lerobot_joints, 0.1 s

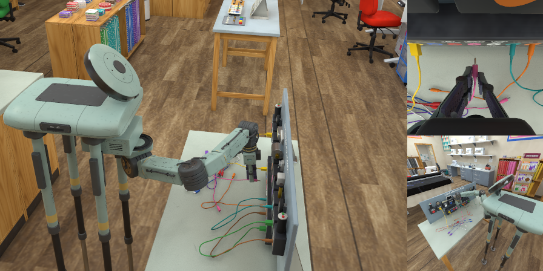R joints 43 109 -80 106 102 -91 64, 717 98 114, 15 -2 -99, 0 -100 1, 11. Torso joints 582. Base. Camera 672 -1475 1259, -10 85 -52, 99 13 3
{"j1.pos": 43.4, "j2.pos": 108.6, "j3.pos": -80.2, "j4.pos": 105.8, "j5.pos": 102.2, "j6.pos": -90.9, "j7.pos": 64.4, "grip.pos": 9, "t1.pos": 581.8, "forward.pos": 0.0, "left.pos": 0.0, "turn_left.pos": 0.0}

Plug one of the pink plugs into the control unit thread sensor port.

{"j1.pos": 42.2, "j2.pos": 106.0, "j3.pos": -83.5, "j4.pos": 104.2, "j5.pos": 98.5, "j6.pos": -88.1, "j7.pos": 63.1, "grip.pos": 0, "t1.pos": 582.1, "forward.pos": 0.0, "left.pos": 0.0, "turn_left.pos": 0.0}
